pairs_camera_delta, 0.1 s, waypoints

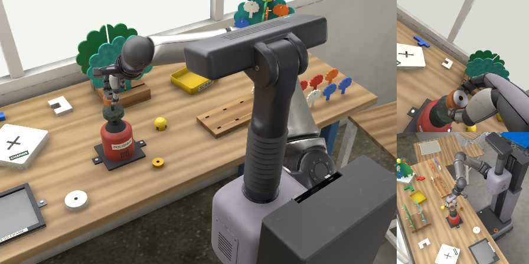R -218 -89 1123, -23 80 55, -38 -60 70, 32, tips 13 16 104, 20 61 105, 5 61 104, -8 34 51. Base. Camera 853, 0 -76 -65

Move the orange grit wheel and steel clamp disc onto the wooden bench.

position x=+28 y=-24 z=-7 rotation rx=+0.0 ry=+0.0 rz=-0.1 grip=-14 thumb thumb_x=+1 thumb_y=+13 thumb_z=-3 index index_x=-1 index_y=-6 index_z=-1 middle middle_x=+0 middle_y=-5 middle_z=-1 ring ring_x=+0 ring_y=+0 ring_z=+0 | base forward=+0 left=+0 turn_left=+0.0
